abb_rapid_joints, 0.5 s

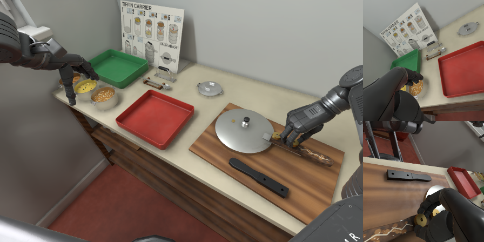R joints 106 51 -104 42 131 -106 -119, 518 -450 872, 1 0 -100, -38 92 0, 19, tips 15 29 124, 24 63 125, 7 63 125, -10 43 57, -22 41 52. L joints 118 52 -74 118 81 -97 64, 466 192 1051, 0 0 -100, -100 0 0, 96, tips 15 12 123, 21 -106 124, 4 -106 125, -13 -107 122, -28 -104 102. Torso joints 186. Base. Camera 118 -206 1368, 64 20 -75, 23 -97 -7
T_ROB_R: MoveAbsJ [106.0,51.3,-103.9,41.8,131.2,-106.4,-118.7], vmax, fine, tool0;
T_ROB_R: g_MoveTo 19.1;
T_ROB_R: Set_thumb [14.9,29.3,124.2];
T_ROB_R: Set_index [23.9,63.4,124.7];
T_ROB_R: Set_middle [6.5,63.2,124.8];
T_ROB_R: Set_ring [-10.0,42.9,57.1];
T_ROB_R: Set_little [-21.7,41.4,52.2];
T_ROB_L: MoveAbsJ [117.9,52.0,-73.9,118.1,80.8,-96.6,64.0], vmax, fine, tool0;
T_ROB_L: g_MoveTo 96.0;
T_ROB_L: Set_thumb [15.1,12.0,123.1];
T_ROB_L: Set_index [21.1,-105.7,124.2];
T_ROB_L: Set_middle [4.0,-106.2,125.3];
T_ROB_L: Set_ring [-12.5,-106.9,121.6];
T_ROB_L: Set_little [-28.1,-104.4,102.2];
Set_torso [185.8];
Set_base [0.0,0.0,0.0];

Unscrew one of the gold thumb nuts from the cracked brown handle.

T_ROB_R: MoveAbsJ [106.2,54.4,-102.9,45.7,132.3,-102.1,-110.8], vmax, fine, tool0;
T_ROB_R: g_MoveTo 23.6;
T_ROB_R: Set_thumb [14.9,26.6,124.0];
T_ROB_R: Set_index [23.5,65.4,124.9];
T_ROB_R: Set_middle [6.5,65.0,124.9];
T_ROB_R: Set_ring [-10.0,42.3,58.2];
T_ROB_R: Set_little [-21.8,41.5,53.0];
